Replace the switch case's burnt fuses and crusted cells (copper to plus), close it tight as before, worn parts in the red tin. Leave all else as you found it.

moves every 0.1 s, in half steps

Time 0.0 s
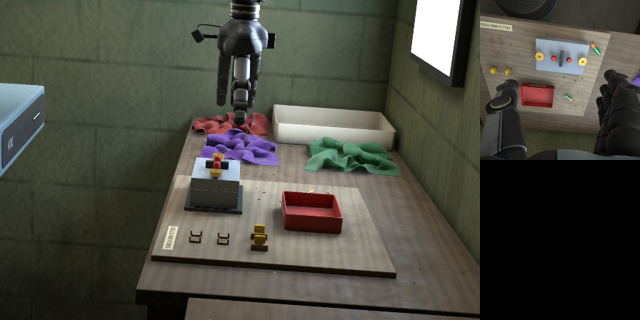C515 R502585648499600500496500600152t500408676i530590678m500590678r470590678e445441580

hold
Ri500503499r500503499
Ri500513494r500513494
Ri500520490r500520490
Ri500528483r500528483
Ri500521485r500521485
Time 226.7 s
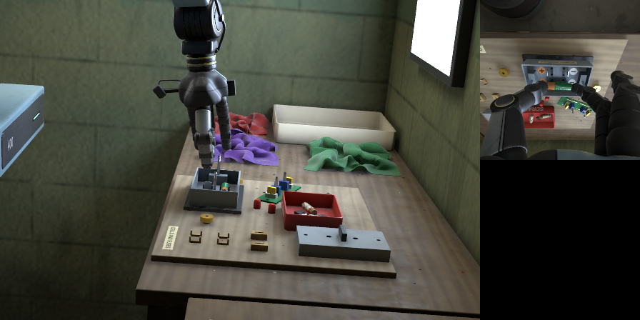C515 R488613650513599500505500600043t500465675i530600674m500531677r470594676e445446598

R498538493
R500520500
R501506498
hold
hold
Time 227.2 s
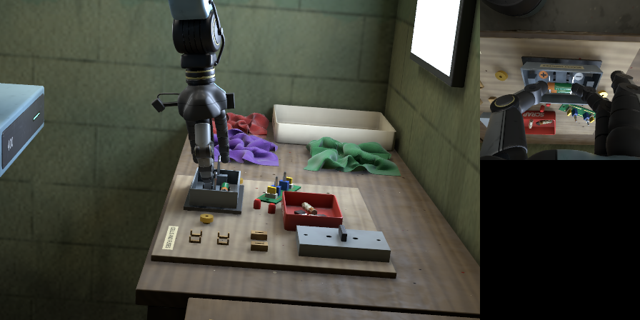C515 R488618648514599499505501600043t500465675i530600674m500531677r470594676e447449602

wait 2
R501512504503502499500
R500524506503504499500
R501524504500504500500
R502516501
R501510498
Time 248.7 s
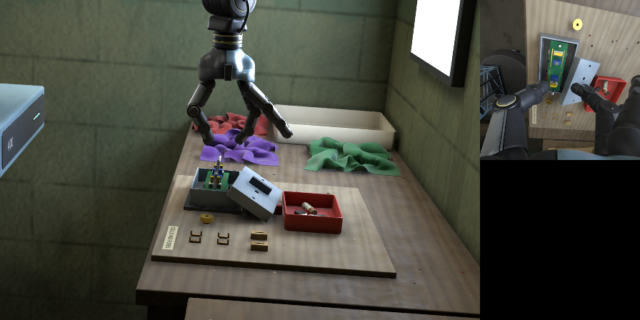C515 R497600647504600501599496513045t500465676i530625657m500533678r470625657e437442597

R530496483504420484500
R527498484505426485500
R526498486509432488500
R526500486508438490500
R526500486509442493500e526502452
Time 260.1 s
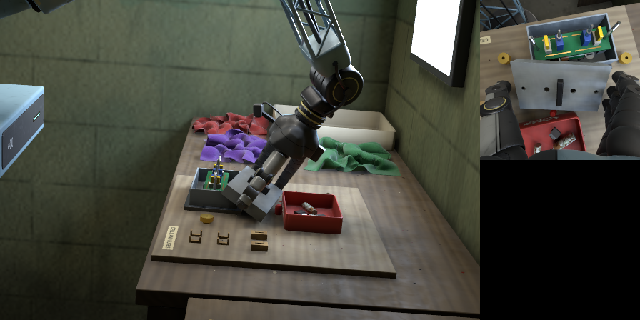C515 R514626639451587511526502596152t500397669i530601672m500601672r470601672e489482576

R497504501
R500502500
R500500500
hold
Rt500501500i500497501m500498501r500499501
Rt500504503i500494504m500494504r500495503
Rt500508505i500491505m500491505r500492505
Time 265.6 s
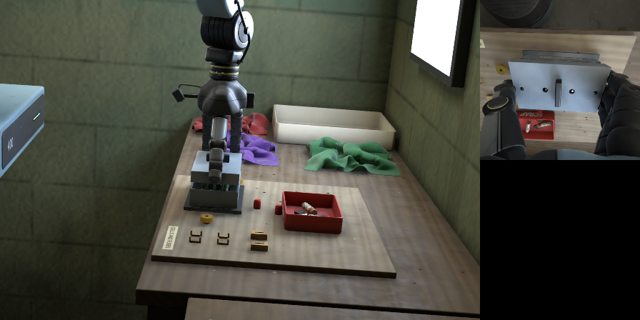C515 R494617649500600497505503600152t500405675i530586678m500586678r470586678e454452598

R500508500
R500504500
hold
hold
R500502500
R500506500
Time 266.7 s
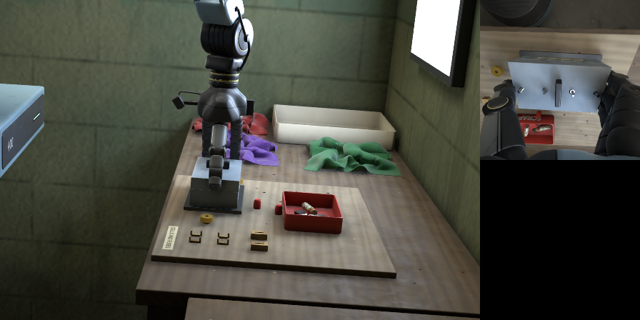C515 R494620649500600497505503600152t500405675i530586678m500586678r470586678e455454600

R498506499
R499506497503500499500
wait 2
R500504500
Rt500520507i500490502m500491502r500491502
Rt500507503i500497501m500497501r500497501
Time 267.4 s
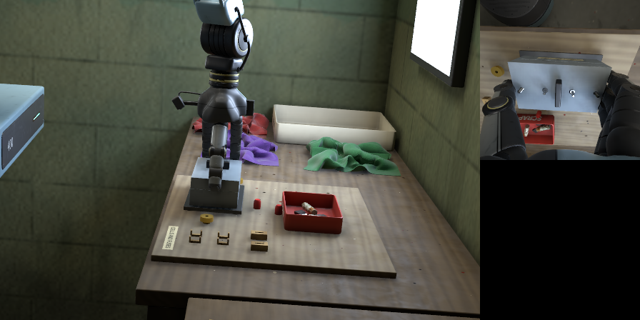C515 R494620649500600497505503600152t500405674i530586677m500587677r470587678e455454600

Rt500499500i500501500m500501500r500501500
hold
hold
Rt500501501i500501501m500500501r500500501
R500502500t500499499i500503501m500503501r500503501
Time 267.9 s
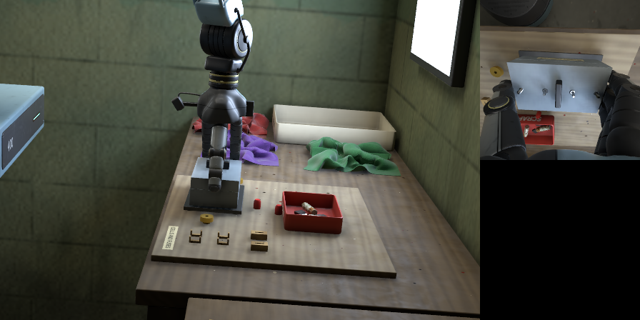C515 R494621649500600498505502600152t500401673i530589677m500589677r470589677e455454600

Rt500497497i500508498m500508498r500508498
Ri500506498m500507497r500507497
Rt500498498i500503498m500503498r500503498
Rt500501500
Rt500502502r500499500
Rt500503502
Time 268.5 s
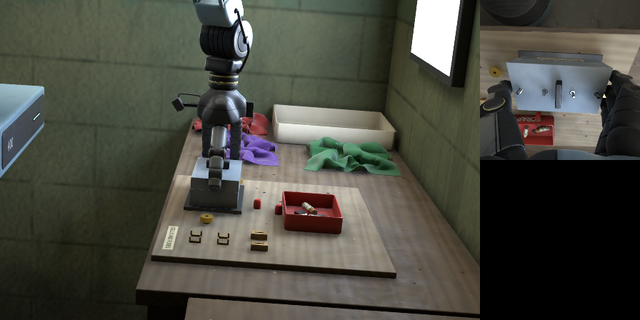C515 R494621649500600498505502600152t500401671i530595675m500595675r470595675e456454600

Rt500502502
hold
R500494500
R500486500
R498474499
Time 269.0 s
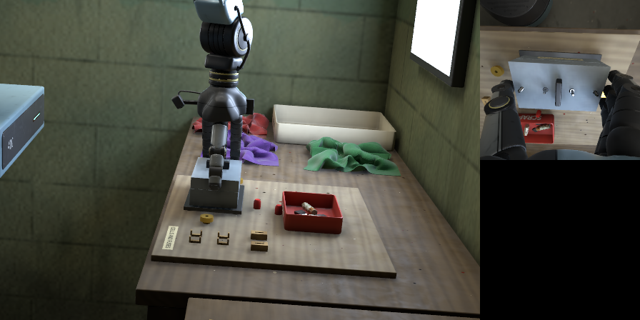C515 R494619649500600498505502600152t500402673i530595675m500595675r470595675e455454599

R499466497502500501500
R501454498
R501448498504500501500
R500450500
R501460498
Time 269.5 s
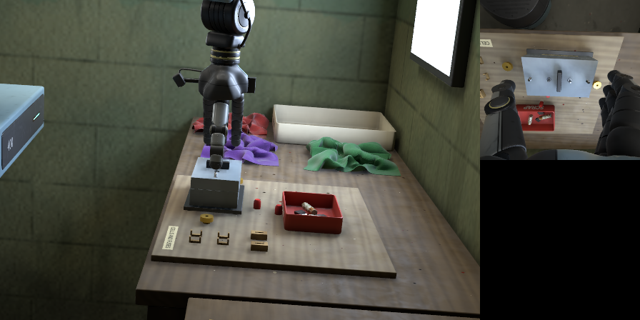C515 R494607649500600500505500600152t500402673i530595675m500595675r470595675e450448593

R500474500
R499484502
hold
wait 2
Ri500502500m500499500r500502499
Rt500502501i500509496m500498501r500510496
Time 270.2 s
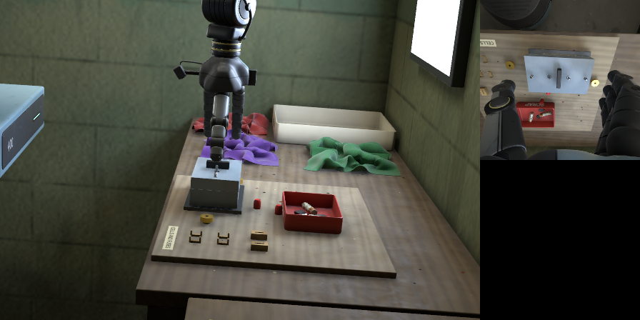C515 R494604649500600500505500600152t500402673i530596675m500595675r470595675e448446591

Rt500503502i500518490m500497502r500515492
Rt500504502i500521487m500496502r500518489
Rt500504502i500519487m500497502r500516489
Ri500513490r500513491
Rr500509494
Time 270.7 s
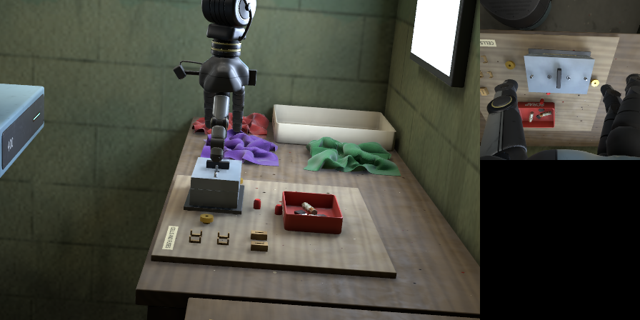C515 R494604649500600500505500600152t500406675i530620661m500591678r470617663e448446591

Rr500506495
hold
R502498505500508500500t500504500m500496500
R507492517500522500500t500507500m500493500
R513492535500548500500t500509500m500490500
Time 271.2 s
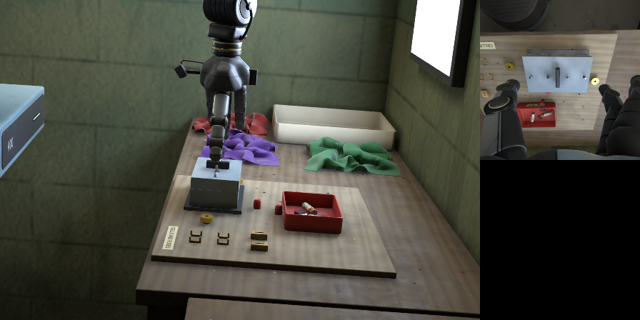C515 R495604651500600500512500599152t500411676i530624657m500587678r470620661e448446592

R518494551500574500500t500510500m500490500
R521496559500592500500t500510500m500490500
R522498561500598500500t500508500m500490500
R522502561500598500500t500507499m500490499
R523510559500598500500t500506499m500489499
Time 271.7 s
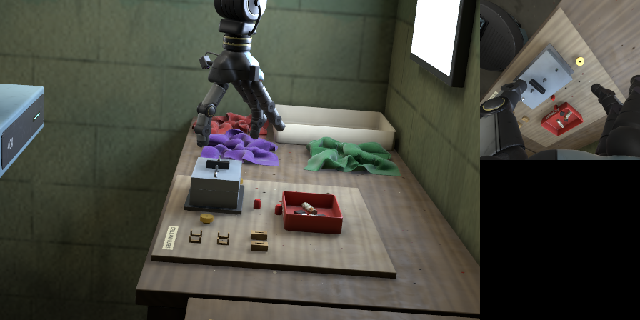C515 R500603665499600499579501562122t500425677i530624657m500570678r470620661e445450607

R522518557501598498500t500506499m500489500
R519540554503584499500t500507499m500489500
R518564549503566499500t500508500m500489500
R515576535501540498500t500509500m500488500
R508572520501516498500t500509500m500489500
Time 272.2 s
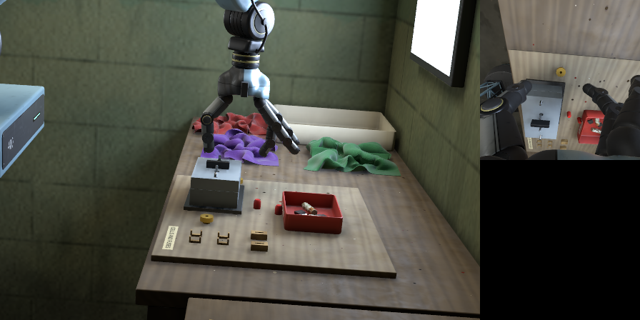C515 R505615678499600499600501499095t500435676i530624657m500553678r470620661e446462624

R502550507t500509500m500488500
R500528500t500509500m500488500
R500510500t500509500m500488500
R501502498500500500500t500509500m500489500
R501500498t500510500m500489500
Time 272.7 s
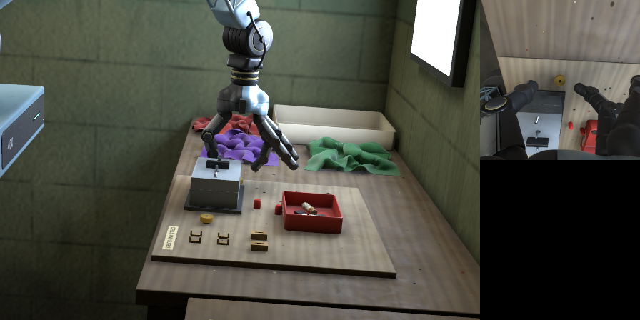C515 R505623679500600500600500498066t500447676i530624657m500536678r470620661e449466627

Rt500511500m500495500
Rt500512500m500496500
Rt500512500m500498500
Rt500512500
Rt500502500m500497500
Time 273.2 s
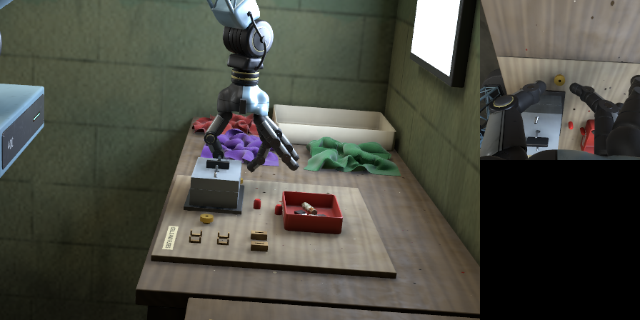C515 R505623679500600500600500498043t500463676i530624657m500529678r470620661e449466627

Rt500511497i500496503m500481494r500502498
Rt500502500i500501500m500500501r500505496
R499508497t500504500m500504501
R499518497t500501501
R499530497
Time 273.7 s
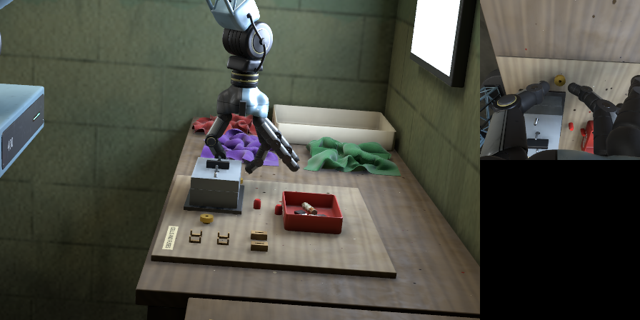C515 R505624679500600500600500498035t500468675i530625657m500526678r470623659e450467628

R500534500
R500528500
R500518500m500501500
R501510498
R501506498
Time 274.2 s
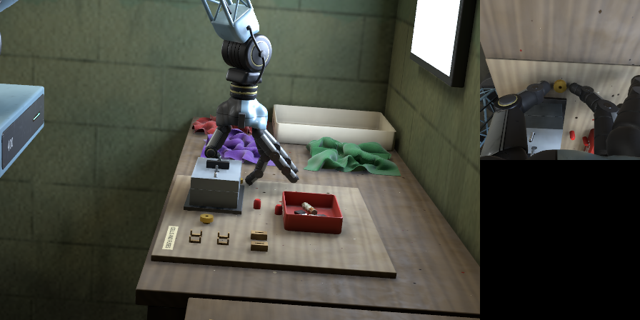C515 R505631679500600500600500498036t500469676i530625657m500528678r470623659e452471630

R500504500
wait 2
R500500500t500502500m500498500
R500496500t500505500m500494500
Rt500509500m500491500
R501500498t500504500m500497500
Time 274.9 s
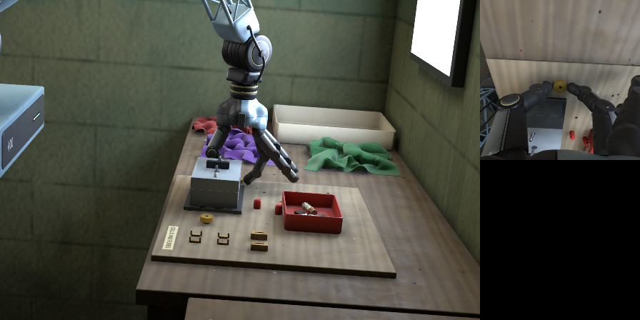C515 R505630679500600500600500498024t500475676i530625657m500522678r470623659e452470630

Rt500505499i500497503m500492498r500500499
Rt500510497i500493506m500485495r500496503
Rt500513495i500493506m500480492r500493506
Ri500492506m500482493r500493505
Rt500513495i500505495r500503497
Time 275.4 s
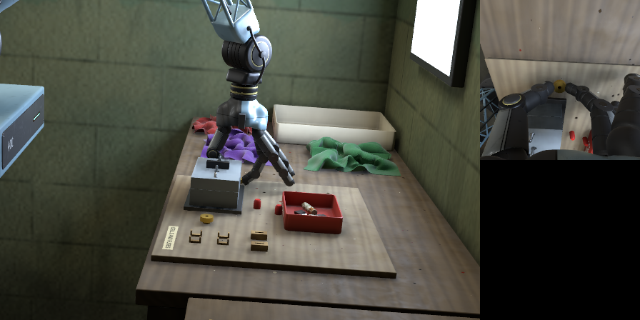C515 R505631679500600500600500498019t500477675i530617664m500519677r470613666e452470630

Ri500507494m500482493r500503498
Rt500512496r500507494
Ri500504497r500507494
Ri500502498
Rr500506495
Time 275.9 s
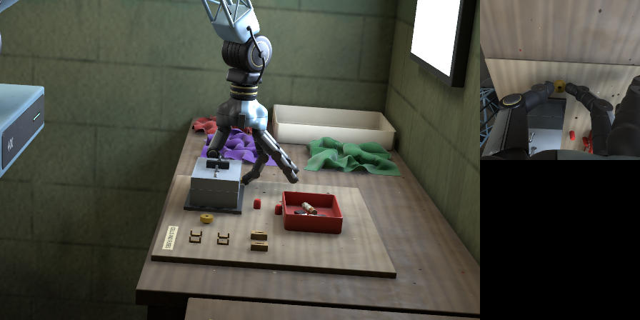C515 R505631679500600500600500498019t500477675i530625656m500519677r470623659e452470630

Ri500502497r500504496
hold
hold
hold
R500496500
R500490500
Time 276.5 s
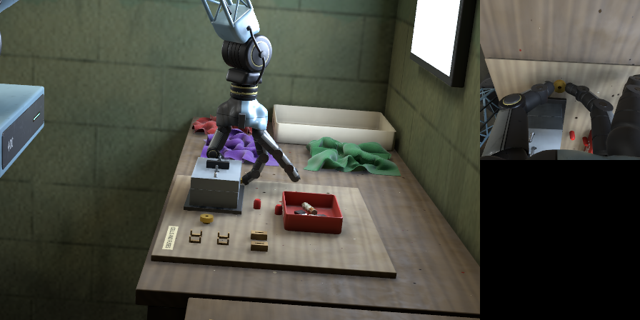C515 R505630679500600500600500498019t500477675i530623658m500519677r470626655e452470630

R500484500
R498478499500496500500
R498474499500474500500
R500468500500448500500
R501460498500420500500
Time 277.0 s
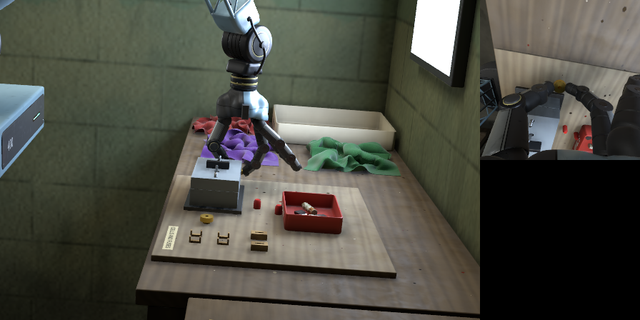C515 R505625679500600500599500516019t500477675i530623658m500519677r470626655e452467626

R499452497500402500500
R499446497500396500500
R499448497500398500500
R499450497500398500500
R497450497500398500500
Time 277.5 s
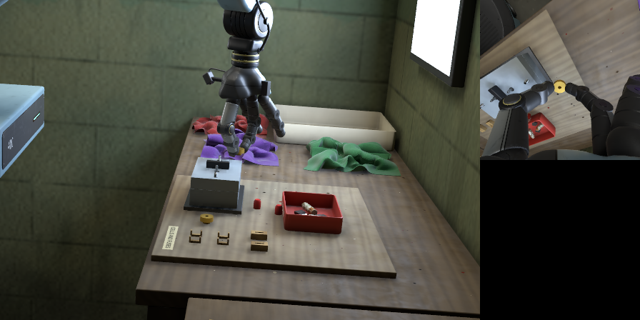C515 R505612679500600500548500588019t500477675i530623658m500519677r470626655e456461612

R498450495498400499500
R498450495498402499500
R496452494500402500500
R495454492499402502500
R493454489499404502500
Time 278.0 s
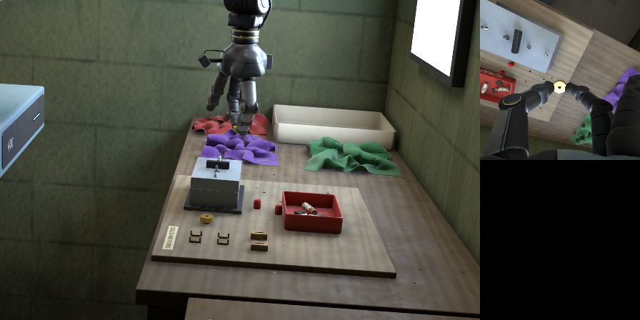C515 R504599677500600500461500592019t500477675i530623658m500519677r470626655e460457598

R490456488500404500500
R487458483500404500500
R483466477498402499500
R477480470498402499500
R474496467500402500500
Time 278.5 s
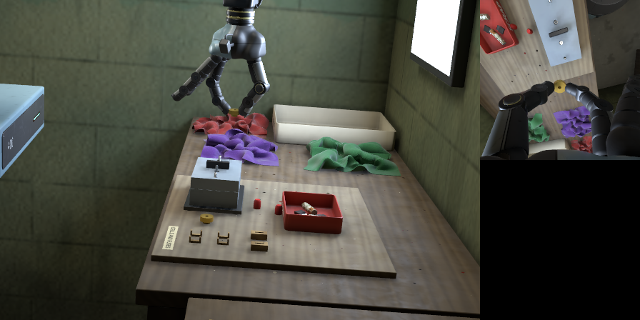C515 R500590672501600500404501528019t500477675i530623658m500519677r470626655e462454585

R474512465499402502500
R479528469497400501500
R485540477498396499500
R488546485500398500500
R493542491500412500500
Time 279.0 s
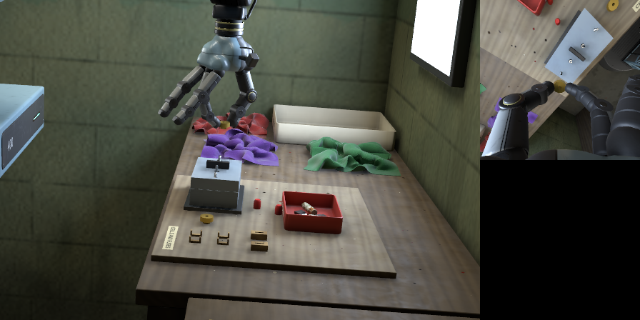C515 R495597666500600500419500441019t500477675i530623658m500519677r470626655e471460575

R498534495500432500500
R498520499500458500500
R498510499500478500500
R500504500500492500500
R500500500500498500500
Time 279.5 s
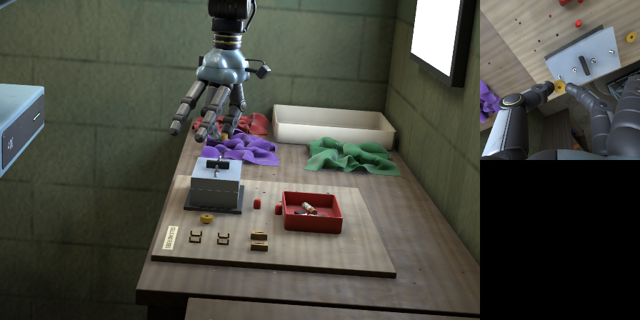C515 R494602665500600500446500416019t500477675i530623658m500519677r470626655e476465573

hold
R500500500500500500500
hold
hold
hold
R498516499
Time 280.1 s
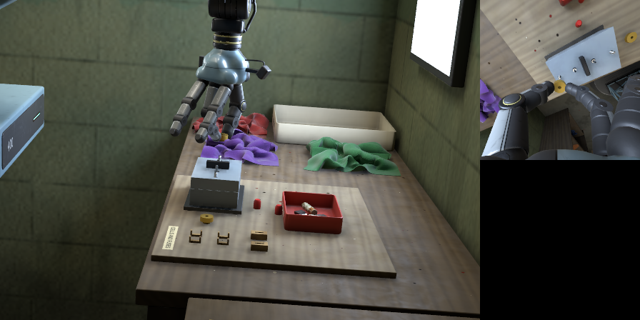C515 R495602665500600500446500416019t500477675i530623658m500519677r470626655e477465573

R497532501500498500500
R499534502
R499524502
R498516499
R500514500
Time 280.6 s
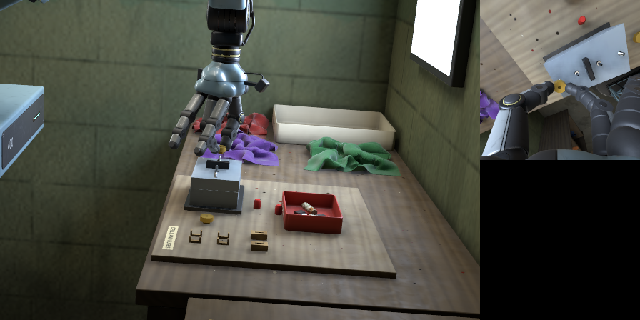C515 R494609665500600500446500416019t500477675i530623658m500519677r470626655e479469575

R500510500
R500508500
hold
R500502500
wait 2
R501500498
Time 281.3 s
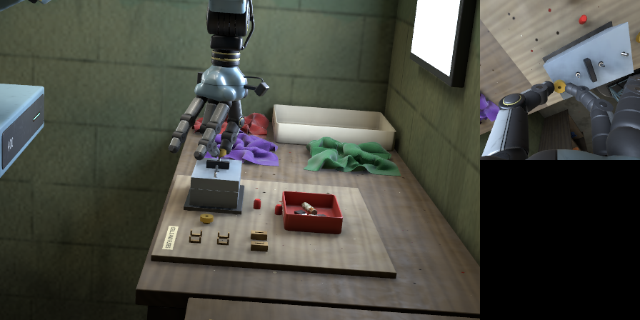C515 R494611666500600500446500416019t500477675i530623658m500519677r470626655e480470576

hold
hold
hold
R500502500
R500504500
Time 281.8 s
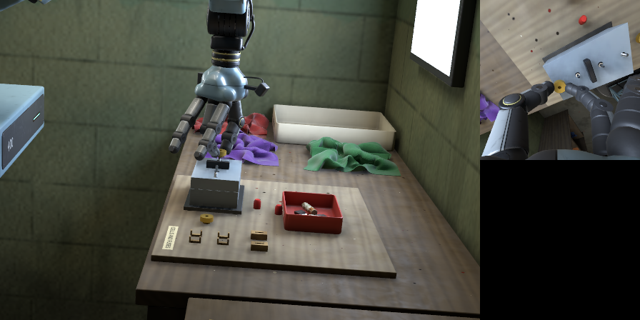C515 R494611665500600500446500416019t500477675i530623658m500519677r470626655e480470576

R500506500
R500506500
R500504500
R500502500
hold
hold
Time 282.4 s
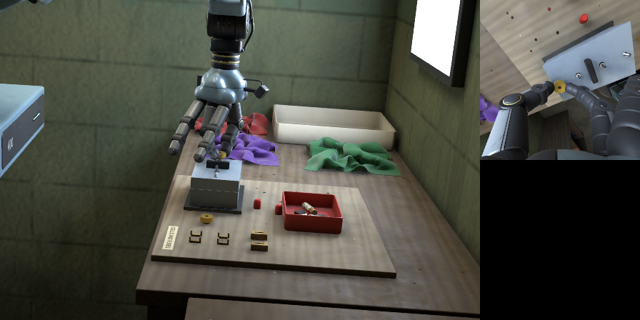C515 R494613666500600500446500416018t500478675i530623658m500519677r470626655e480470577

R501502498500540500500
R501502498500580500500
R500502500500600500500
R501502498500602500500
R501502498500600500500
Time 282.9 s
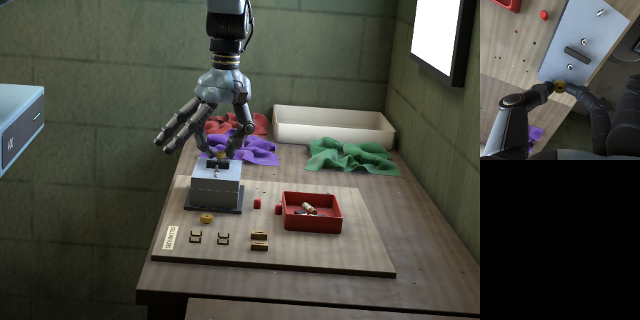C515 R494613666500600500404500472018t500477675i530623658m500519677r470626655e474464583

R499502497500602500500
R499502497502604501500
R499502497502604501500
R499502497499604502500
R499502497499604502500
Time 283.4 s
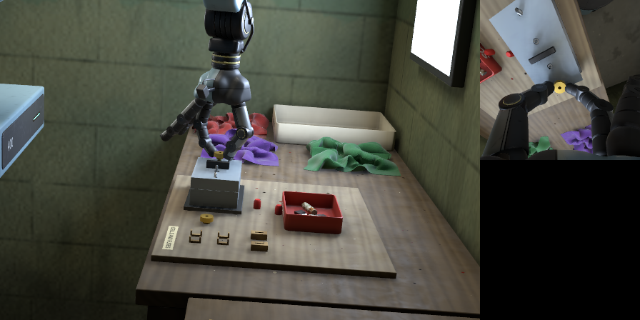C515 R494613666500600500420500560018t500478675i530623658m500519677r470626655e464458592

R499502497500606500500
R496502499500608500500
R496502499499608502500
R496502499499608502500
R496502499500610500500
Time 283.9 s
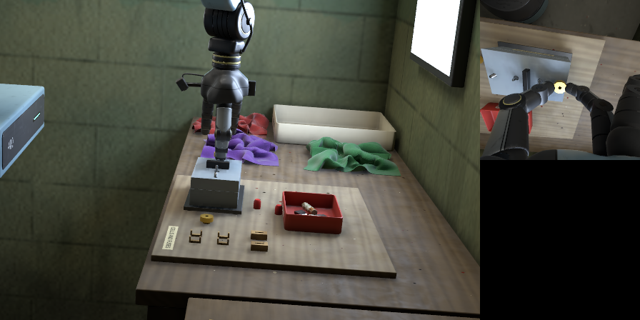C515 R495613665500600500504500600018t500478675i530623658m500519677r470626655e455455602

R496500499500610500500
R498500499500608500500
R497502501499608502500
R496502501499608502500
R497502501500608500500
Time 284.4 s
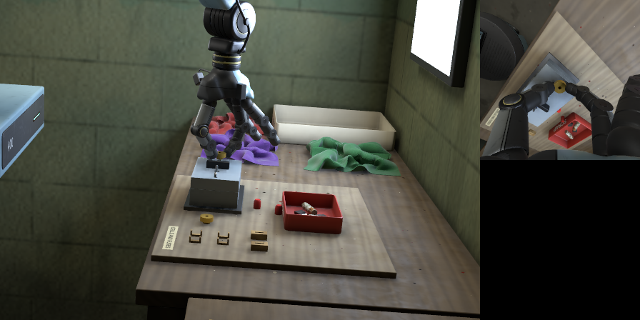C515 R495613665500600500585500552018t500478675i530623658m500519677r470626655e446453611

R497500501500608500500
R497500501500608500500
R497502501500608500500
R497502501500608500500
R499502502500610500500
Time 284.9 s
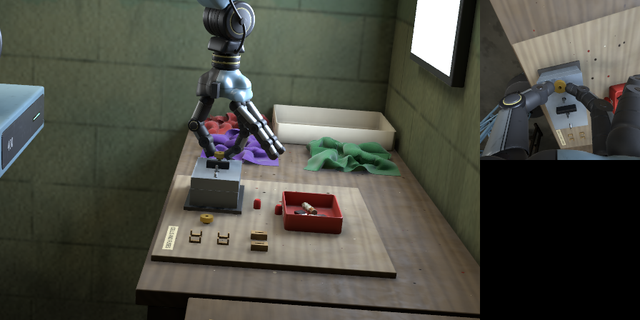C515 R495613665500600500591500459018t500478675i530623658m500519677r470626655e436453621

R499502502502610501500
R499502502500608500500
R499502502500608500500
R499502502500608500500
R500502500500608500500
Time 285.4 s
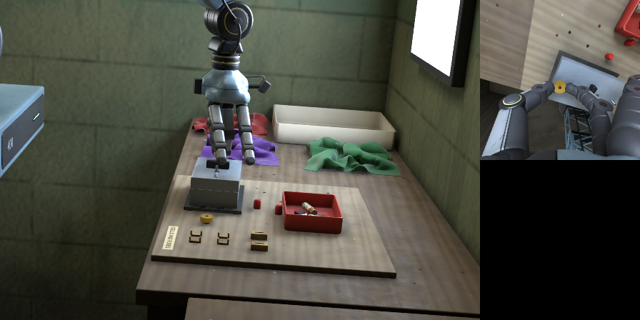C515 R494613665500600500517500401018t500478675i530623658m500519677r470626655e427455630

R500502500500608500500
R500502500500606500500
R500502500500604500500
R500502500501604503500
R501502498499602502500
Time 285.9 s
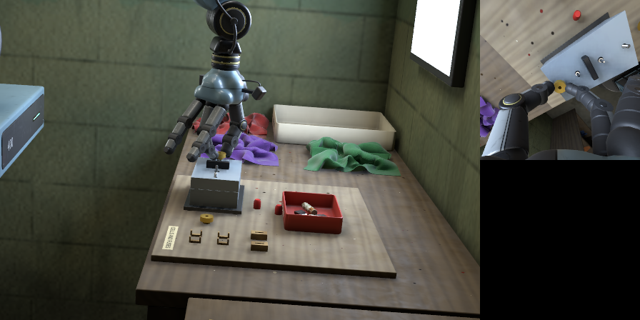C515 R494613665500600500429500429018t500478675i530623658m500519677r470626655e418460640

R501502498500574500500
R501502498500534500500
hold
R501502498
Rt500511497i500503497m500483494r500499502
